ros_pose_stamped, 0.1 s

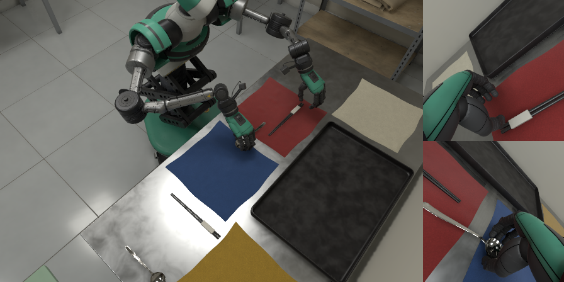R 625 -219 19, 6 -7 -100, 100 1 6, 39, tips 15 21 124, 21 73 125, 4 77 126, -12 73 122, -28 74 109. L 710 75 63, 0 -2 -100, -100 4 0, 35, tips 15 -22 124, 22 -72 125, 4 -72 125, -13 -73 122, -28 -75 109. Base. Camera 1022 -824 1042, -39 42 -82, 73 68 0
right_pose: {position: {x: 0.6252, y: -0.2194, z: 0.0193}, orientation: {x: 0.704, y: 0.708, z: -0.004, w: 0.045}}
right_gripper: {position: 0.0388}
right_thumb: {thumb_x: 0.0151, thumb_y: 0.0213, thumb_z: 0.1242}
right_index: {index_x: 0.0211, index_y: 0.0734, index_z: 0.1254}
right_middle: {middle_x: 0.0038, middle_y: 0.0768, middle_z: 0.1255}
right_ring: {ring_x: -0.0124, ring_y: 0.0726, ring_z: 0.1216}
right_little: {little_x: -0.0275, little_y: 0.0742, little_z: 0.1093}
left_pose: {position: {x: 0.7098, y: 0.0748, z: 0.0630}, orientation: {x: 0.693, y: -0.721, z: 0.005, w: 0.006}}
left_gripper: {position: 0.0353}
left_thumb: {thumb_x: 0.0148, thumb_y: -0.0217, thumb_z: 0.1242}
left_index: {index_x: 0.0215, index_y: -0.0718, index_z: 0.1250}
left_middle: {middle_x: 0.0039, middle_y: -0.0722, middle_z: 0.1252}
left_ring: {ring_x: -0.0126, ring_y: -0.0728, ring_z: 0.1218}
left_little: {little_x: -0.0279, little_y: -0.0748, little_z: 0.1092}
base: {forward: 0.0000, left: 0.0000, turn_left: 0.000}

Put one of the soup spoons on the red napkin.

right_pose: {position: {x: 0.6253, y: -0.2194, z: 0.0192}, orientation: {x: 0.704, y: 0.708, z: -0.004, w: 0.045}}
right_gripper: {position: 0.0285}
right_thumb: {thumb_x: 0.0161, thumb_y: 0.0297, thumb_z: 0.1223}
right_index: {index_x: 0.0211, index_y: 0.0711, index_z: 0.1244}
right_middle: {middle_x: 0.0038, middle_y: 0.0748, middle_z: 0.1245}
right_ring: {ring_x: -0.0124, ring_y: 0.0721, ring_z: 0.1217}
right_little: {little_x: -0.0275, little_y: 0.0737, little_z: 0.1093}
left_pose: {position: {x: 0.7322, y: 0.0937, z: 0.0674}, orientation: {x: 0.699, y: -0.715, z: 0.005, w: 0.006}}
left_gripper: {position: 0.0369}
left_thumb: {thumb_x: 0.0150, thumb_y: -0.0209, thumb_z: 0.1243}
left_index: {index_x: 0.0205, index_y: -0.0727, index_z: 0.1250}
left_middle: {middle_x: 0.0040, middle_y: -0.0728, middle_z: 0.1252}
left_ring: {ring_x: -0.0125, ring_y: -0.0731, ring_z: 0.1218}
left_little: {little_x: -0.0278, little_y: -0.0743, little_z: 0.1091}
base: {forward: 0.0000, left: 0.0001, turn_left: 0.000}
